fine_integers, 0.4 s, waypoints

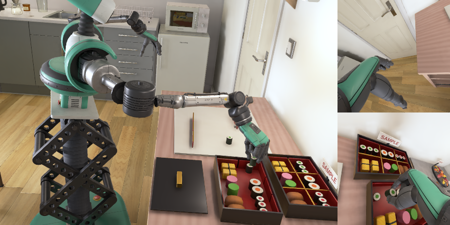R 551 -575 89, 0 0 -100, 57 -82 0, 9, tips 16 30 125, 15 63 126, 7 44 69, -9 41 60, -22 40 55. L 423 339 211, 0 0 -100, -98 -18 0, 96, tips 15 12 123, 21 -106 124, 4 -106 125, -13 -107 122, -28 -104 102. Base. Camera -73 -1354 689, 32 85 -43, 95 -32 7
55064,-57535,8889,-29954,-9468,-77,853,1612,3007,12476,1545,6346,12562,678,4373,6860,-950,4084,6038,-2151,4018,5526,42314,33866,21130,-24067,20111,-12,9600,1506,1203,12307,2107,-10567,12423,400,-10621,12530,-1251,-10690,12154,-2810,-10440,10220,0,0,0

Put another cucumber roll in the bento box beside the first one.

55017,-57617,4169,-29825,-9414,-185,0,1512,3507,12376,1607,5839,12443,667,4361,6901,-956,4086,6012,-2129,4023,5529,42308,33847,21132,-24067,20112,-12,9600,1506,1203,12307,2107,-10567,12423,400,-10621,12530,-1251,-10690,12154,-2810,-10440,10220,-15,-12,-1
